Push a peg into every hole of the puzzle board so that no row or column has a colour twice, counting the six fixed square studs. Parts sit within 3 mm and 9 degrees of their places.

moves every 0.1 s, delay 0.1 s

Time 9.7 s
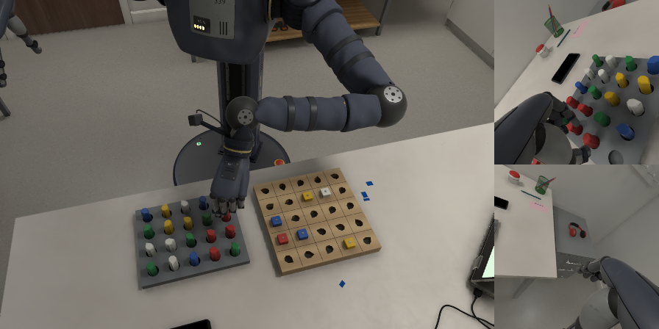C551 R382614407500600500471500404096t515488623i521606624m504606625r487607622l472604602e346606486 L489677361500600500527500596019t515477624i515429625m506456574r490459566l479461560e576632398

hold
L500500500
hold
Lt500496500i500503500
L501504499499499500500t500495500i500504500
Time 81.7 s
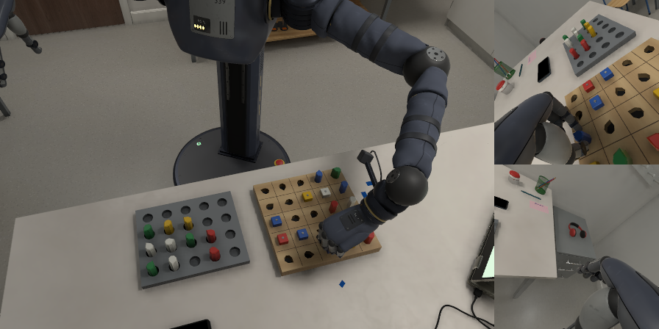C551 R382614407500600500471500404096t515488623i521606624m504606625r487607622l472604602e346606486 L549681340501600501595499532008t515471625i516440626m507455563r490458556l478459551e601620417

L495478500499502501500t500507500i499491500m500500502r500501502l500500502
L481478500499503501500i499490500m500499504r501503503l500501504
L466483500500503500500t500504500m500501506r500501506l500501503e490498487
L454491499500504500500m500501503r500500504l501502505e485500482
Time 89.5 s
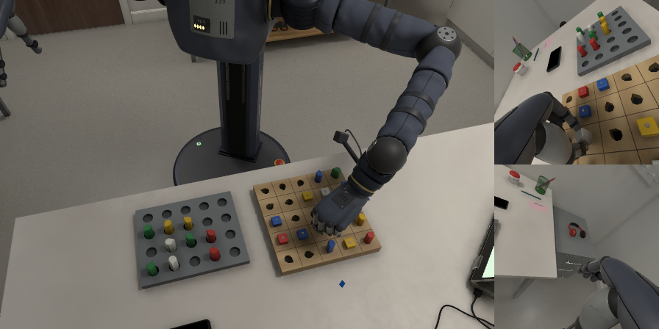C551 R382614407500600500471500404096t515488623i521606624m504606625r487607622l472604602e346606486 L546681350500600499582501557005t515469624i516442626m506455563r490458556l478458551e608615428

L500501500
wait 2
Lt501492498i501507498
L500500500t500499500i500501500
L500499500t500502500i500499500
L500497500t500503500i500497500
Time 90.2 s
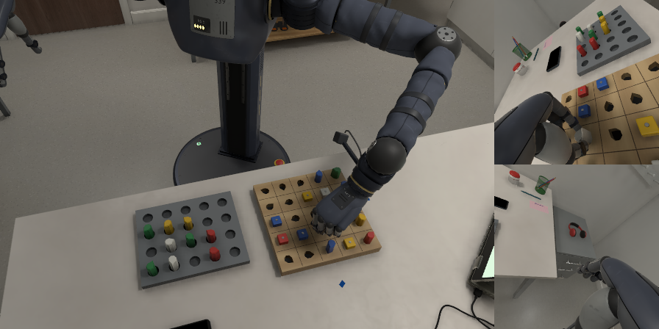C551 R382614407500600500471500404096t515488623i521606624m504606625r487607622l472604602e346606486 L546681351500600499582501557007t515470625i516441626m506455563r490458556l478458551e609615428

L498488500500501500500t500503500i499496500
L494478500501502500500t500507500i499490500m500500502r500501502l500501501
L481478500501503500500i499490500m500503504r501503503l501502505e495497490
L466484500500505500500t500504500m500501507r500502506l500501503e490498482
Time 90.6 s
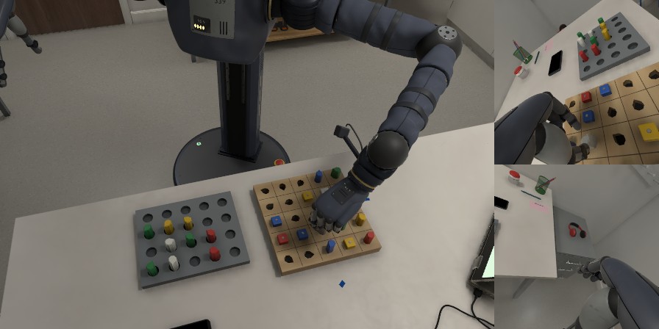C551 R382614407500600500471500404096t515488623i521606624m504606625r487607622l472604602e346606486 L542674351500600500584500555017t514476625i515432626m506456565r490459558l478459553e608614426

L455491499500505500500m500500504r500501504l501501505e485503476
L450497499500505500500m500500503r500500503l501501504e481509473
L447499500500505500500m500500502r500500502e478511472
L447500500500505500500m500500502r500500502l500501502e475509471
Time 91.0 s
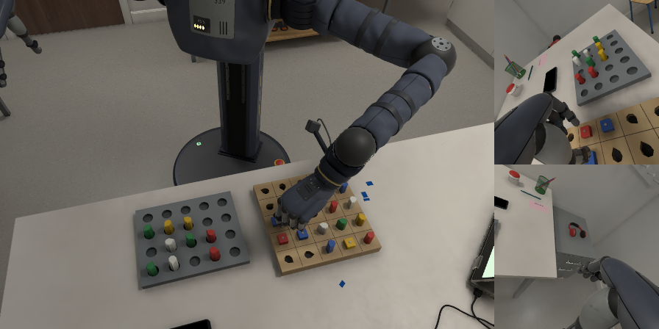C551 R382614407500600500471500404096t515488623i521606624m504606625r487607622l472604602e346606486 L521672350500600500588500548020t514478625i515428626m506457570r490460563l479461558e600617415

L447500500500505500500m500500502r500500502e473506471
L448499500500505500500m500500502r500500502l500500501
L448499500500505500500m500500502
L447500500500505501500m500500502r500500501
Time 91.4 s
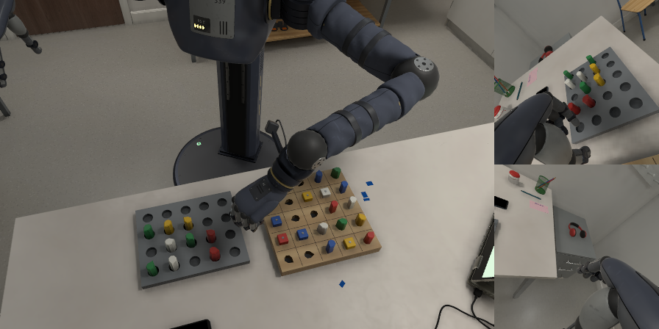C551 R382614407500600500471500404096t515488623i521606624m504606625r487607622l472604602e346606486 L498672350500600500591500541020t514478625i515428626m507457572r490460565l478461559e587620402

L447500499499505501500m500499502
L448499499499505500500
L448499500499505500500e459501479
L447500501500505500500
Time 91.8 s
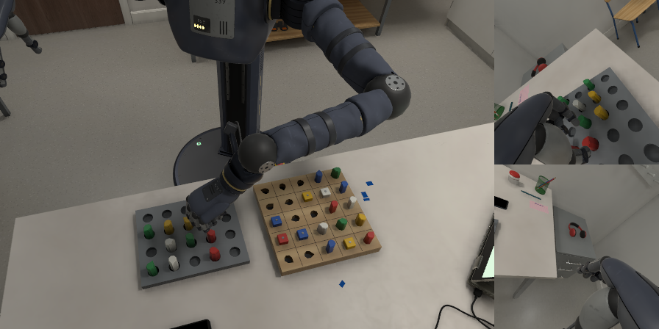C551 R382614407500600500471500404096t515488623i521606624m504606625r487607622l472604602e346606486 L475671349500600500594500534020t514478625i515428626m507457574r490460566l478461559e569622392

L448500500500505500500
L449501500500505501500
L454504500499505501500
L461509500499505500500
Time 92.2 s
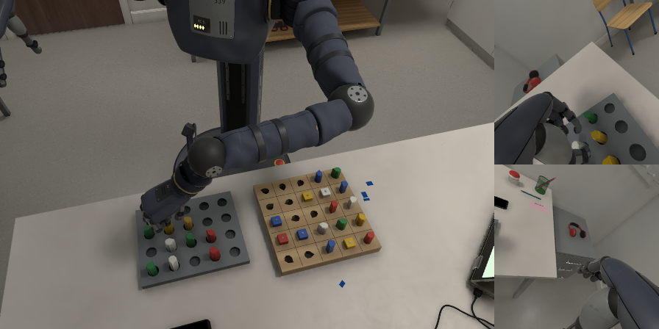C551 R382614407500600500471500404096t515488623i521606624m504606625r487607622l472604602e346606486 L453672349500600500597500526020t514478625i515428626m507456574r490460566l478461559e549624386

L474512500499504500500
L486514500e487504500
L495509500500501501500
hold
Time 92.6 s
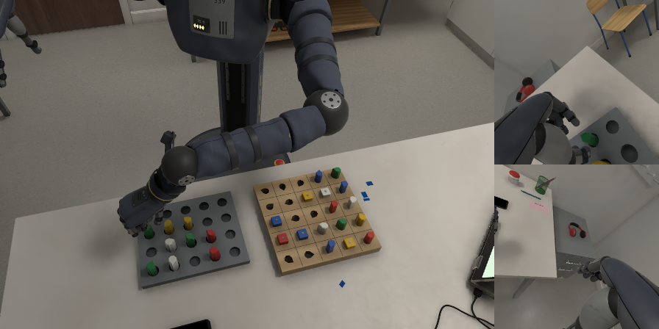C551 R382614407500600500471500404096t515488623i521606624m504606625r487607622l472604602e346606486 L445677349500600500598500522020t514478625i515428626m507456574r490460566l478461559e541626385

L500500500
hold
L500501500t501495500i501507500
L500506500t501494500
L501511500499500499500i500508500
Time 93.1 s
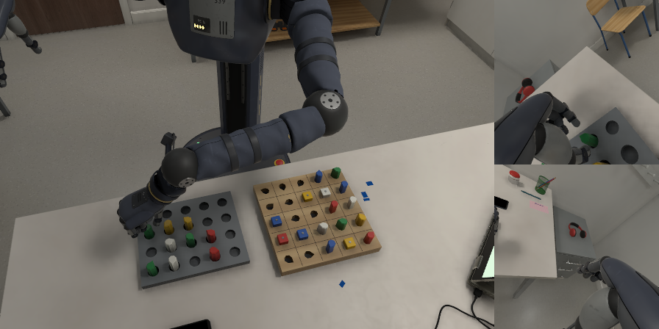C551 R382614407500600500471500404096t515488623i521606624m504606625r487607622l472604602e346606486 L445678349499600500598501522014t515474625i515433626m507456574r490460566l478461559e541626385

L501512500t500495500i500508500
L500509500t500496500i501507500
L500505500t500496500i501508500
Lt500499500i501504499
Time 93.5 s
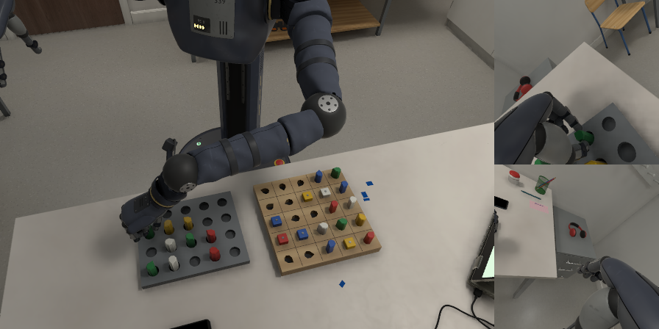C551 R382614407500600500471500404096t515488623i521606624m504606625r487607622l472604602e346606486 L445682349500600499598500522006t515470625i516440627m507456574r490460566l478461559e541628386

L500500500t500494498i501508497m500500499
Lt501488496i502512495m500500497r500500497l501500497
Lt501484495i502515495
L500498500i502514495m500500497r500500497
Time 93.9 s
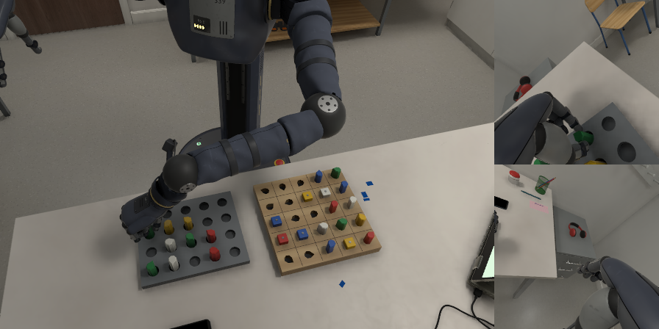C551 R382614407500600500471500404096t515488623i521606624m504606625r487607622l472604602e346606486 L445682349500600499598500522005t515469624i516442626m507456572r490460563l479461557e541628386

L500489500i503515495m500500497r500500497l501500498
L501478500t502485496m500500497l501499498
L509470501m500500497r500500497l500500498
L519468503500499500500i501515494m500500497r500499497l500500498
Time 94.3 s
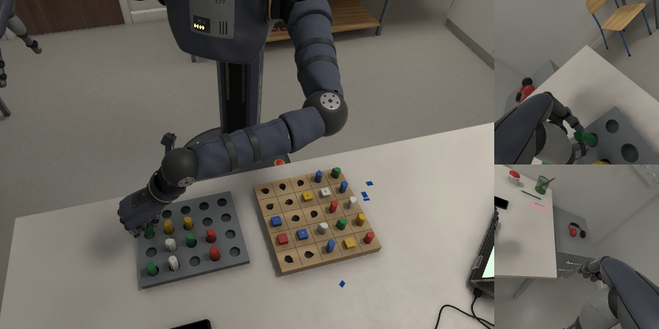C551 R382614407500600500471500404096t515488623i521606624m504606625r487607622l472604602e346606486 L446676349500600499598500522004t515469624i517442626m507456569r490460561l479460555e541626385

L533476505e534486502
L544486506501499500500m500500497r500499498l500499498e542490506
L549494506
L550499507501499500500
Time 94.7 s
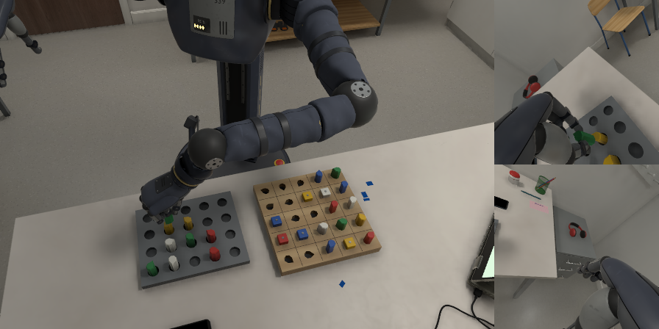C551 R382614407500600500471500404096t515488623i521606624m504606625r487607622l472604602e346606486 L464667352500600499597500524005t515469624i516442626m507456565r490459558l479460552e560621388

L551501507t503485496m500499498r499499499l500499499
L550500507500499500500
L550500507
L550500507501499499500r500498499e540492524
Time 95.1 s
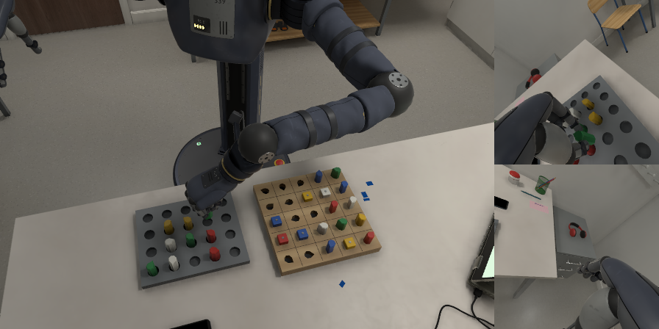C551 R382614407500600500471500404096t515488623i521606624m504606625r487607622l472604602e346606486 L486667355500600499597501525005t516469625i516443626m507455563r490459557l478459552e579621397

L550500506
L550499506
L550500507500499500500
L550500507
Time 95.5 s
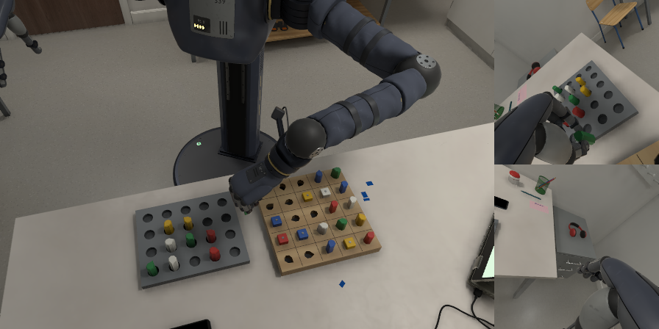C551 R382614407500600500471500404096t515488623i521606624m504606625r487607622l472604602e346606486 L505667357500600499597500526005t516469625i516443626m507455563r490457556l478459551e591618406

L550500507
L550500507501499500500
L550502507
L547504506
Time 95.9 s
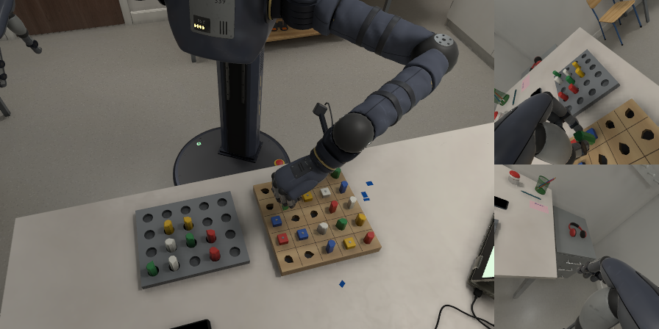C551 R382614407500600500471500404096t515488623i521606624m504606625r487607622l472604602e346606486 L530667361500600499596500528005t516469625i516443626m507455563r490457556l478459551e606614424

L539510505500499499500
L529516504
L516518502
L506516500500499500500
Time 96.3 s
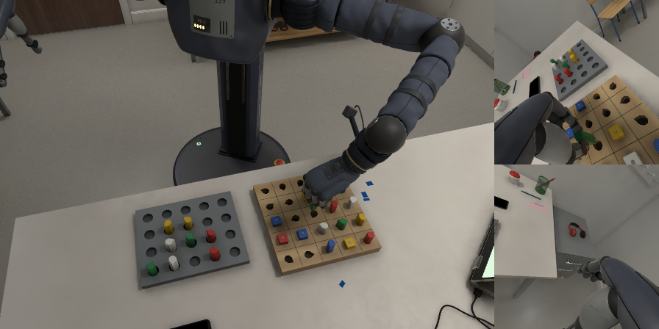C551 R382614407500600500471500404096t515488623i521606624m504606625r487607622l472604602e346606486 L543673363500600499596500529005t516469625i516443626m507455563r490457556l478459551e611612431

L501510500
hold
L499500500
hold
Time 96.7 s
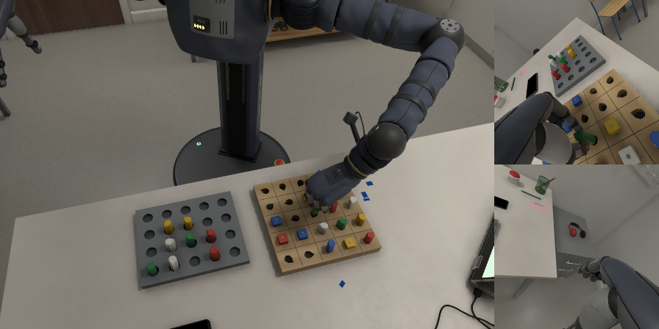C551 R382614407500600500471500404096t515488623i521606624m504606625r487607622l472604602e346606486 L543676363500600499596500529005t516469625i516443626m507455563r490457556l478459551e610612431

hold
hold
L499502500499501498500t501485495i503514495
L498503500499501496500
L498505500499501497500
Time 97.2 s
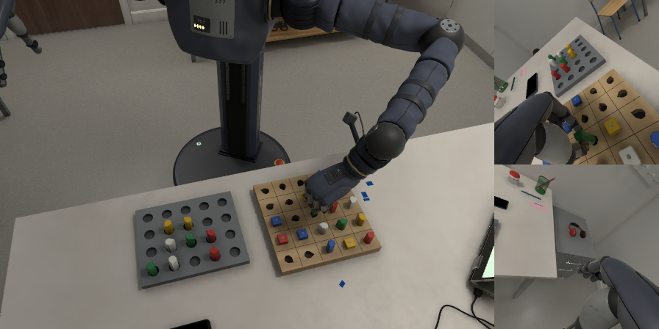C551 R382614407500600500471500404096t515488623i521606624m504606625r487607622l472604602e346606486 L543676363502600498596498529005t516469624i516442626m507455563r490457556l478459551e610613430

L500506500
L501506501
L500504501
L500503500
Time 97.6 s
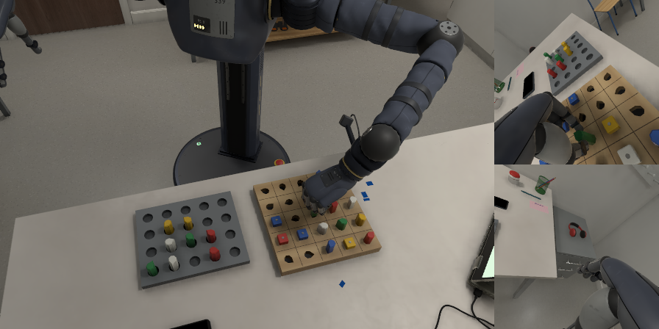C551 R382614407500600500471500404096t515488623i521606624m504606625r487607622l472604602e346606486 L543678363504600498596497528005t516469624i517442626m507455563r490457556l478459551e610613430

hold
hold
hold
L500503500
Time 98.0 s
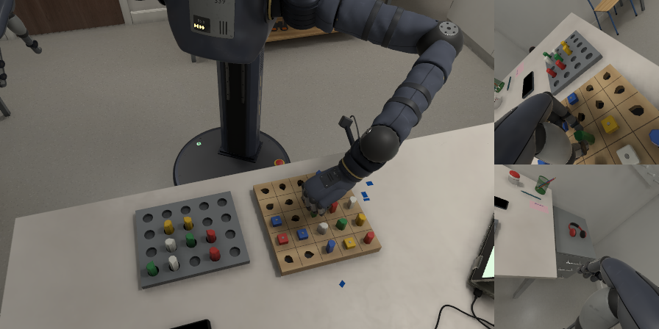C551 R382614407500600500471500404096t515488623i521606624m504606625r487607622l472604602e346606486 L542679363504600498596497528005t516469624i517442626m507455563r490457556l478459551e610613430

L500506501
L500507501
L500505500
L500503500
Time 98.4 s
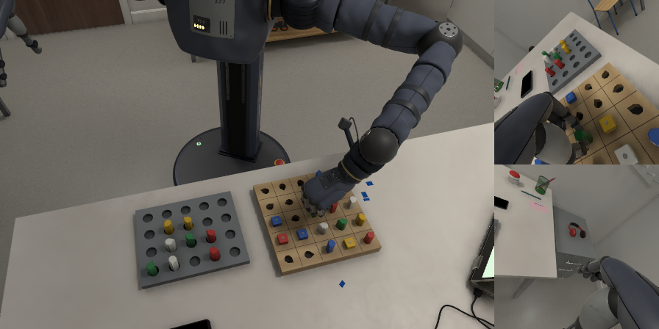C551 R382614407500600500471500404096t515488623i521606624m504606625r487607622l472604602e346606486 L542681363504600498596497528005t516469624i517442626m507455563r490457556l478459551e610614430

hold
L500501500
Lt503485496
Lt502489497i501511496
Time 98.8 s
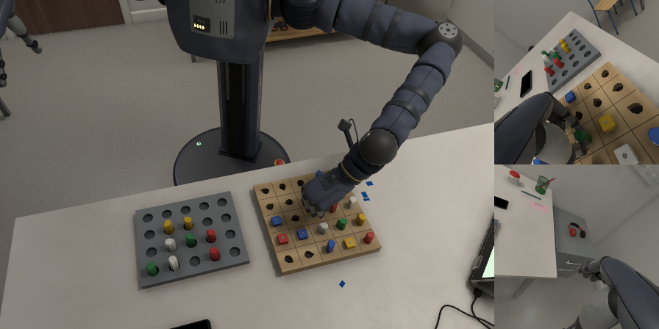C551 R382614407500600500471500404096t515488623i521606624m504606625r487607622l472604602e346606486 L542681363504600498596497528005t516469624i517442626m507455563r490457556l478459551e610614430

L500500500t500496499i500504499
Lt500501500i500499500
L500499500t500502500i500498500
L500497500t500503500i500497500
L500491500501497502500t500504500i500496500
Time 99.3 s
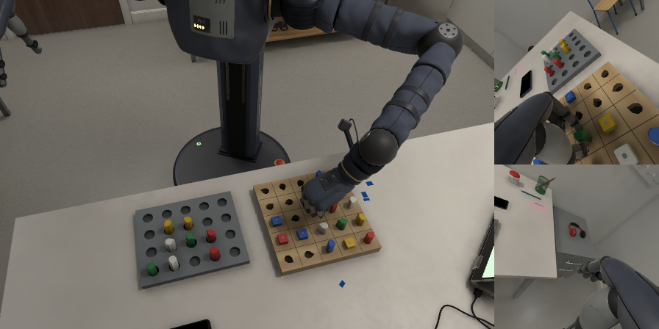C551 R382614407500600500471500404096t515488623i521606624m504606625r487607622l472604602e346606486 L543681363504600498596497528009t516472624i517440626m507455563r490457556l478459551e610614430

L500484499502493504500t500509500i499489500m500501505r500502504l500501502
L495481497502489503500t500505500i499490499m500501506r500501503l501502505
L488482494501485501500m500500506r500502507l500501504
L478487490500483500500i499498500m499500506
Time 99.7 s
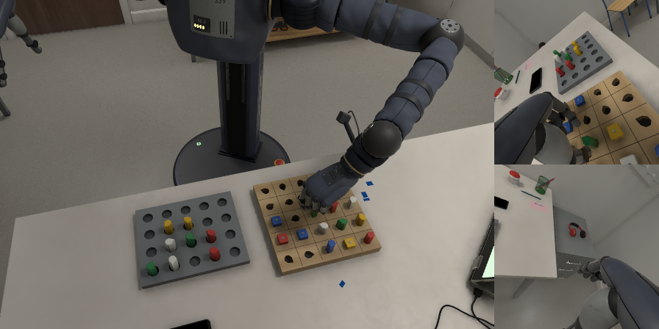C551 R382614407500600500471500404096t515488623i521606624m504606625r487607622l472604602e346606486 L541675362500600501592499540020t516478624i516430626m507456568r490458559l478460555e610612431

L470492487499483500500t499499500i499500500m499501505r500500504l500500502
L467496485500483500500r500500502e488506478
L466499484500482500500m500500502r500500502e484506474
L466500484500482500500l500500502
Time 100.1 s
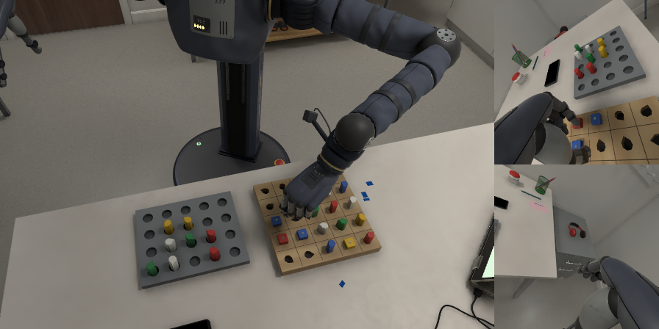C551 R382614407500600500471500404096t515488623i521606624m504606625r487607622l472604602e346606486 L526672355500600500576499565019t515477624i515429625m506457573r490460565l478460557e605615421

L466500485500482500500
L466500484499482500500r500500501
L466500484499483500500l501500501
L466500484500483500500
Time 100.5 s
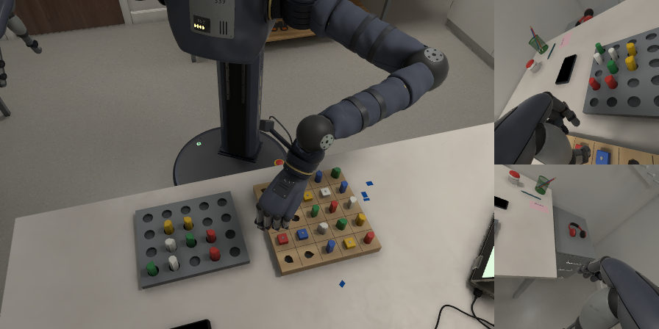C551 R382614407500600500471500404096t515488623i521606624m504606625r487607622l472604602e346606486 L513672349500600500559499581019t515477624i515429625m506457574r490460566l478460559e598618412

L466499485500483500500
L466500485499482500500
L466501485499482500500e463506475
L467503486500483500500e461504477
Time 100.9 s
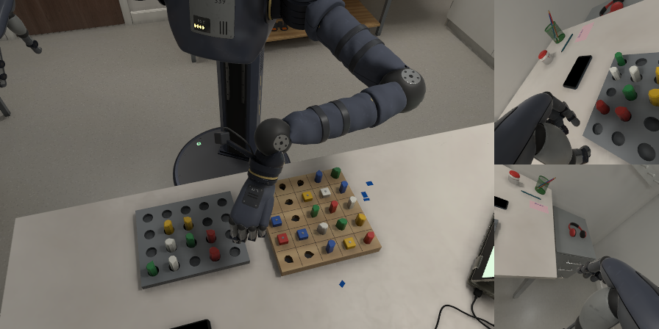C551 R382614407500600500471500404096t515488623i521606624m504606625r487607622l472604602e346606486 L497672341500600500533500594019t515477624i515429625m506457574r490460566l479460559e579623397

L470504487500483500500
L476507489500483500500
L482510492499484500500
L489511495499487499500
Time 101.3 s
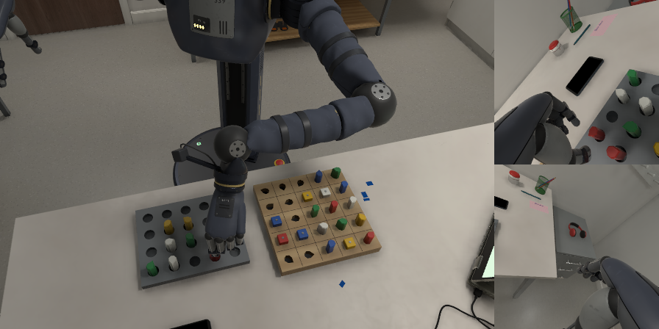C551 R382614407500600500471500404096t515488623i521606624m504606625r487607622l472604602e346606486 L486675336500600500508500600019t515477624i515429625m506457574r490460566l479460559e564626390

L494510498500491499500
L498506499500496500500
hold
hold
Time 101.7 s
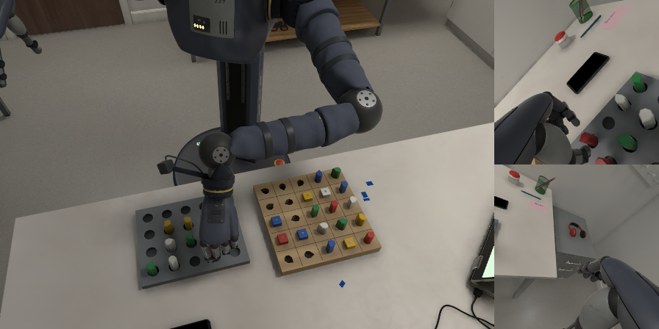C551 R382614407500600500471500404096t515488623i521606624m504606625r487607622l472604602e346606486 L484678335500600500500500600019t515477624i515429625m506457574r490460566l479460559e560628389

hold
L500506500t500496500i500504500
L500511501t500495500i500505500
L500512501t500495500i500505500
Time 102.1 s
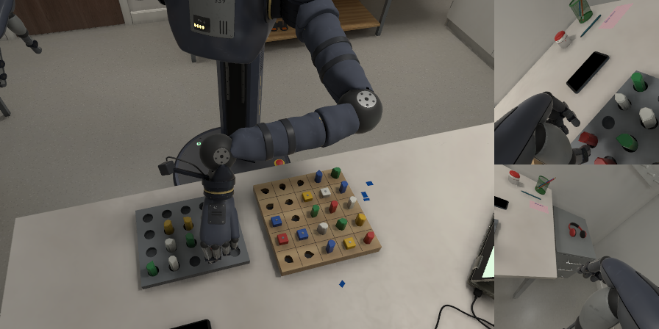C551 R382614407500600500471500404096t515488623i521606624m504606625r487607622l472604602e346606486 L484680335500600500500500600015t515474624i515432625m506457574r490460566l479460559e560629390

L500509500t500496500i500505500
Lt500496500i500505500
L500501500t500496500i500505500
L500500500t500496500i500506500
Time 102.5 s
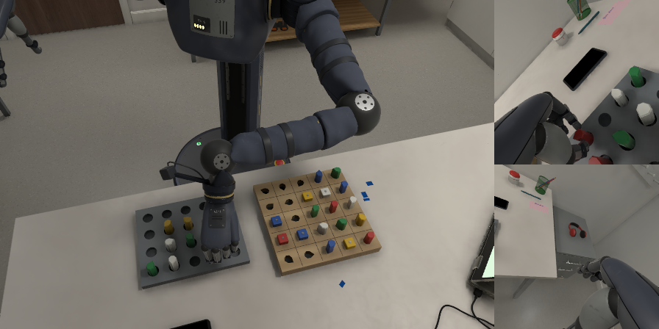C551 R382614407500600500471500404096t515488623i521606624m504606625r487607622l472604602e346606486 L484682335500600500500500600007t515469624i516438626m506457574r490460566l479460559e560630390

Lt500496500i500506500
Lt500499500i500502500
L500499500t501494498i501506498m500500499r500500499
L500495500500503500500t501488496i502511496m500500497r500500497l500500497
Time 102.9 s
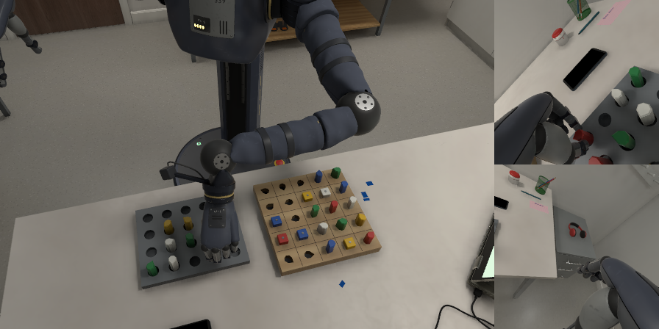C551 R382614407500600500471500404096t515488623i521606624m504606625r487607622l472604602e346606486 L484682335500600500500500600005t515468625i515440626m506456574r490460566l479460559e560630390

L500489500500506500500t501485495i502514495
L501483500500511500500m500500497r500500497
L502479502500516501500t501485496i502514495m500500497r500500497l501499498
L505477505500518501500m500500497l501499498e518485503
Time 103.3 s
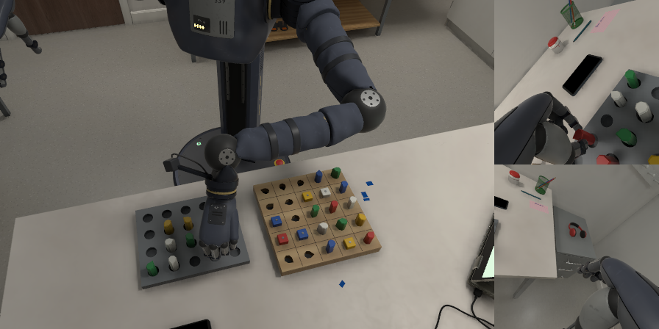C551 R382614407500600500471500404096t515488623i521606624m504606625r487607622l472604602e346606486 L484676336500600500516500599003t515467624i516441626m506456570r490460562l479460556e564627391

L509479508500518500500m500500497r500500497l501499498
L513483512500518500500m500500497r500500497l500500498
L517487517500518500500
L520492520500518500500m500500497r500499497l500500498
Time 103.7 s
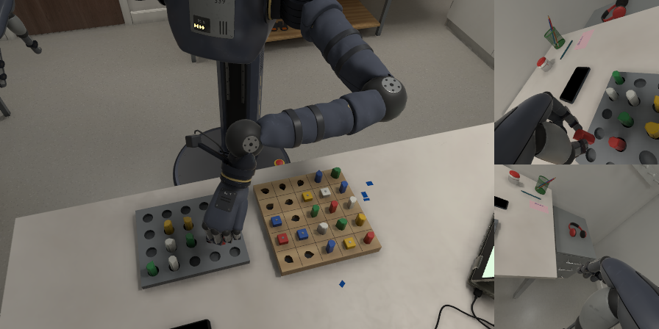C551 R382614407500600500471500404096t515488623i521606624m504606625r487607622l472604602e346606486 L490668341500600500543500590003t515467624i516441626m506456567r490460559l479459553e575622395

L522496521501518500500
L522498521501517500500m500500497l500499498
L522499521500517501500
L522501521500518501500m500499498r499499499
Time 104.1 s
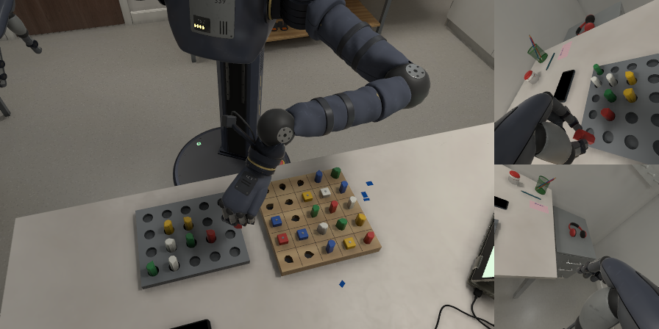C551 R382614407500600500471500404096t515488623i521606624m504606625r487607622l472604602e346606486 L499667350500600499565501576003t515467624i516441626m506456564r490459557l478459551e588620403

L523501521501518500500
L523500521501518500500
L522500521501518500500
L522500521500518500500
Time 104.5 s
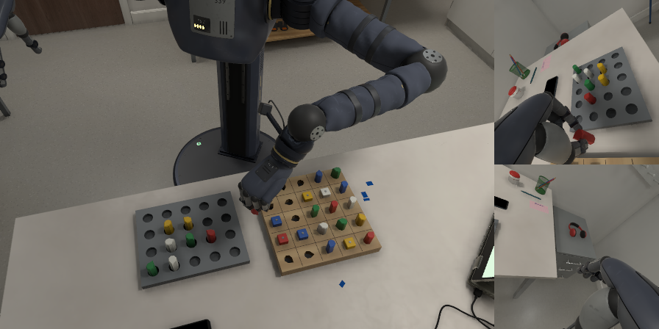C551 R382614407500600500471500404096t515488623i521606624m504606625r487607622l472604602e346606486 L509667360500600500583500556004t515467624i516441626m506455563r490458556l478458551e598617413

L522500521500518500500
L522500521501518500500
L522500521501518500500
L522500521500518500500
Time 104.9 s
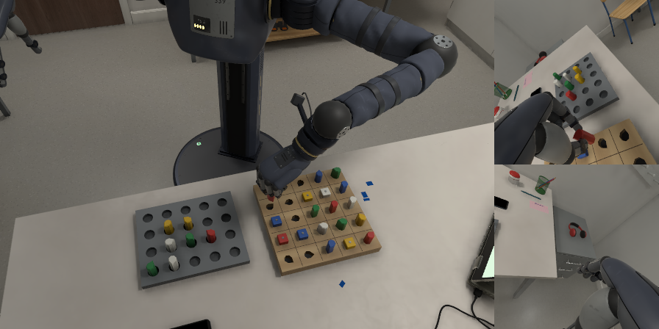C551 R382614407500600500471500404096t515488623i521606624m504606625r487607622l472604602e346606486 L519667369500600500595500531004t515467624i516441626m506455563r490458556l478458551e605615422

L522500521500518500500
L522500521501518500500
L522500520500518500500
L522503520500518500500
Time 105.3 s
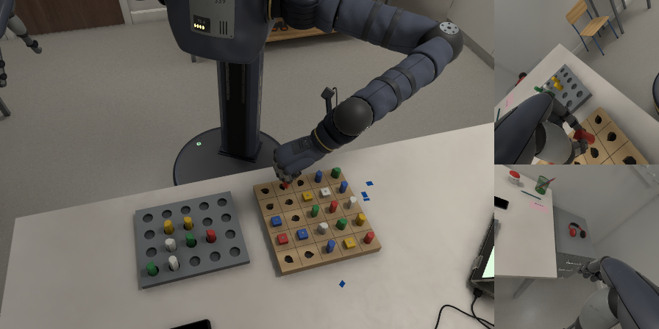C551 R382614407500600500471500404096t515488623i521606624m504606625r487607622l472604602e346606486 L528667378499600499600501505004t515467624i516441626m506455563r490458556l478458551e610612430

L520505519501518499500
L517508516501518499500
L513511512500518500500
L508513508500518500500
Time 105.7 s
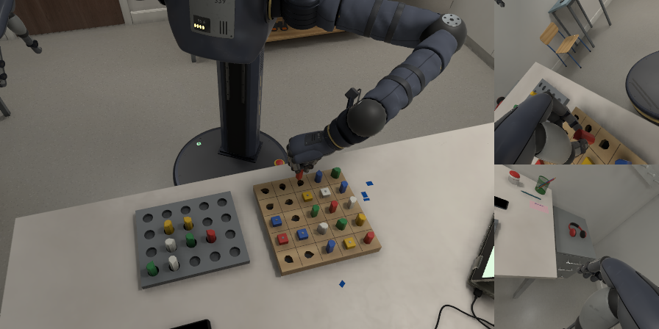C551 R382614407500600500471500404096t515488623i521606624m504606625r487607622l472604602e346606486 L536670385500600500598500478004t515467624i516441626m506455563r490458556l478458551e612611433

L504514504500517500500
L501512501501513500500
L500509500501509499500
hold
